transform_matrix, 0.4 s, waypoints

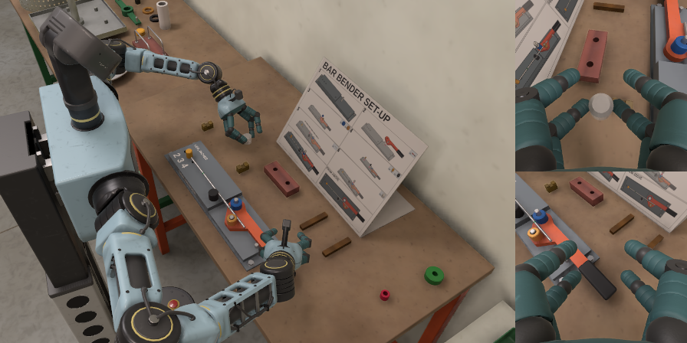R 407 -263 164, 43 70 -57, 85 -53 0, 47, tips 19 -32 131, 19 31 131, -19 30 131, -19 -31 131. L 478 164 115, 27 -75 -60, -94 -34 0, 43, tips 19 30 131, 19 -29 131, -19 -19 130, -19 19 130. Base. Camera 84 -869 1145, 26 63 -73, 93 -38 0
right matrix: 0.302 0.851 0.430 0.407 0.484 -0.525 0.700 -0.263 0.821 -0.003 -0.571 0.164; gripper: 0.047; thumb: 0.019 -0.032 0.131; index: 0.019 0.031 0.131; middle: -0.019 0.030 0.131; ring: -0.019 -0.031 0.131
left matrix: 0.203 -0.941 0.270 0.478 -0.566 -0.338 -0.752 0.164 0.799 -0.001 -0.602 0.115; gripper: 0.043; thumb: 0.019 0.030 0.131; index: 0.019 -0.029 0.131; middle: -0.019 -0.019 0.130; ring: -0.019 0.019 0.130
base: 0.000 0.000 0.000

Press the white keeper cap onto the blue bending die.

right index: 0.019 0.032 0.131; ring: -0.019 -0.030 0.131
left matrix: 0.092 -0.989 0.113 0.418 -0.590 -0.145 -0.794 0.070 0.802 0.006 -0.597 0.115; thumb: 0.019 0.029 0.131; middle: -0.019 -0.001 0.123; ring: -0.019 0.001 0.123
